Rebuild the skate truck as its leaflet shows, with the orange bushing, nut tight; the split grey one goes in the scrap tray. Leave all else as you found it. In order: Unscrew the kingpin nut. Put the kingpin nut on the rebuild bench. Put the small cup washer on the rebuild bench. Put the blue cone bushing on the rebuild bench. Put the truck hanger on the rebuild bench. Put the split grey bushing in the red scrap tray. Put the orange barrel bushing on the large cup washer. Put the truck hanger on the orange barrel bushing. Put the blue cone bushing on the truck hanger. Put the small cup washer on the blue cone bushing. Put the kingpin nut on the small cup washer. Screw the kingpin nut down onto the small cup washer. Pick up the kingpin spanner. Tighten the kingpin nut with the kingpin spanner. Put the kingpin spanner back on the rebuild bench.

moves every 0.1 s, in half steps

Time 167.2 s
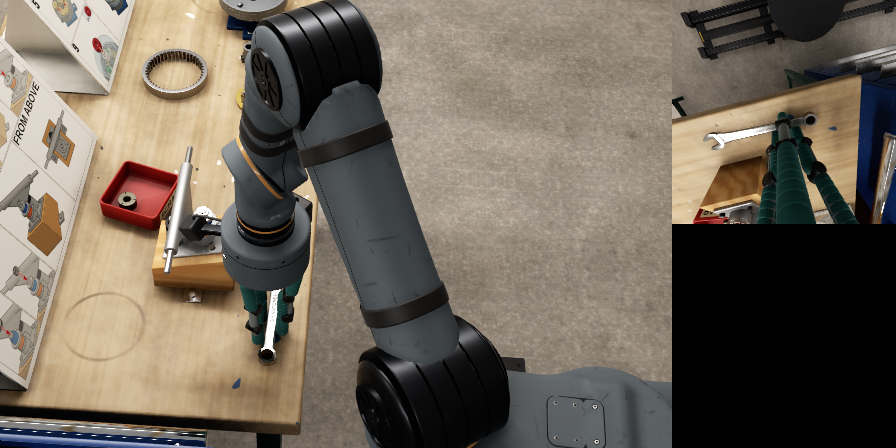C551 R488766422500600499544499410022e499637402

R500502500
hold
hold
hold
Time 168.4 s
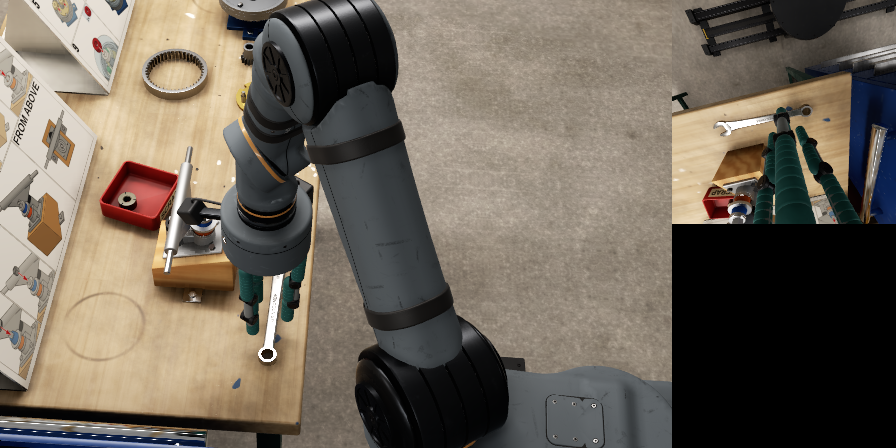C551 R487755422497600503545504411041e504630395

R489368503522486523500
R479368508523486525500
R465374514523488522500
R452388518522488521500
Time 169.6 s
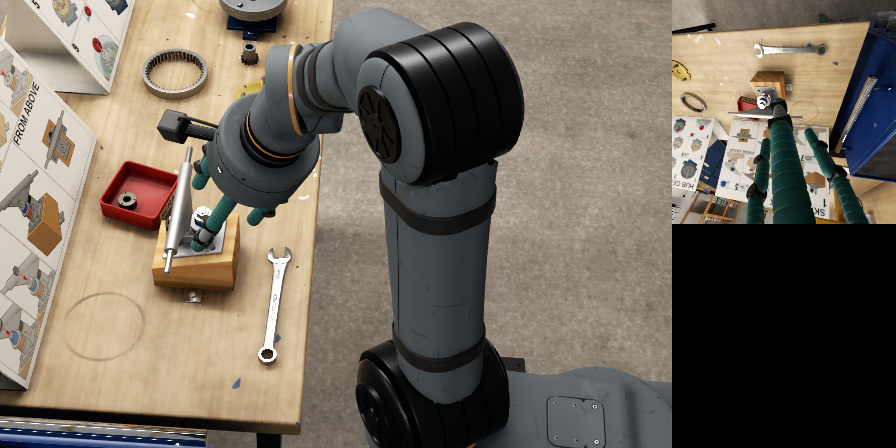C551 R474718427469591527552540425070e519614367

hold
hold
hold
hold
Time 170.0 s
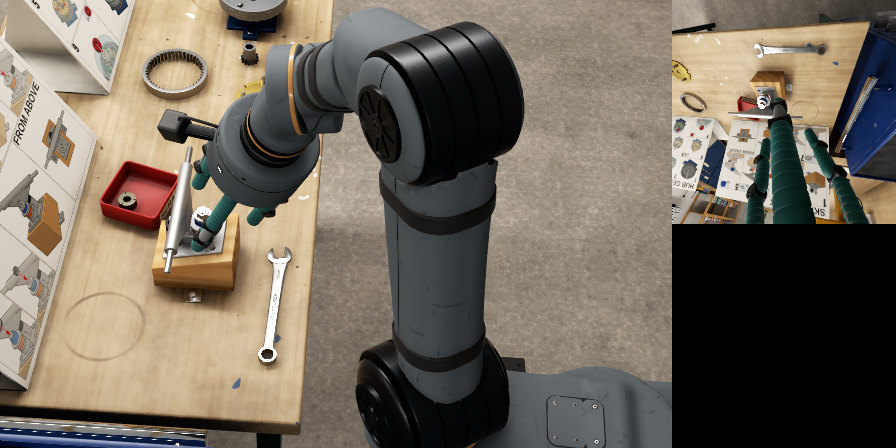C551 R475718427469591527552540425070e519614367

hold
hold
hold
hold
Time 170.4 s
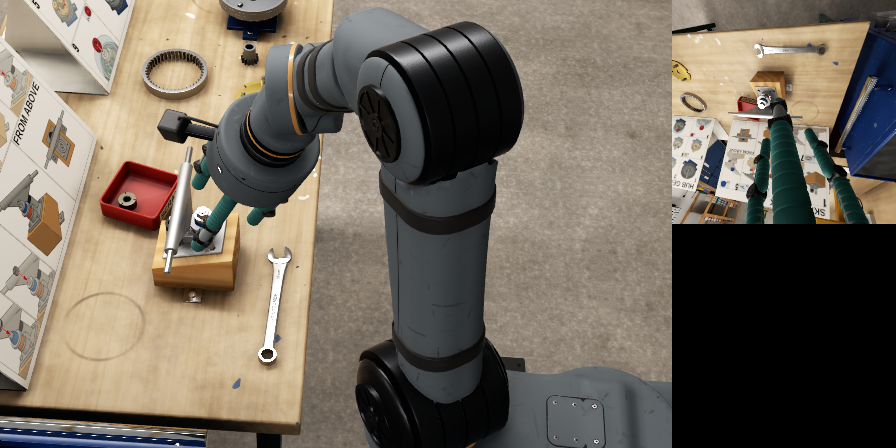C551 R475718427469591527552540425070e519614367

done
